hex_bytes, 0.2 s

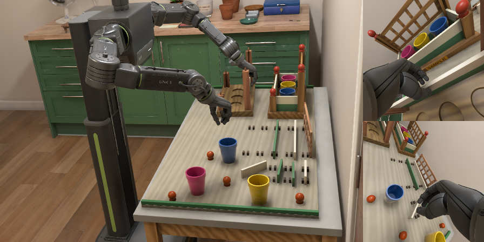R 68 685 1423, 0 100 0, 90 0 43, 6, tips 12 30 104, 20 49 105, 5 49 106, -8 34 55, -18 33 50. L 248 796 2049, -5 100 3, -100 -5 1, 16, tips 12 -24 105, 20 -53 106, 5 -53 106, -8 -34 55, -18 -33 50. Base. Camera 910, -4 43 90, 99 10 0

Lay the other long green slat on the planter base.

800800800800800800EC58008008008008008008008008008008008008008008007387FC6518258178A2CC8800800800800800800800800800800800800800800800800800800
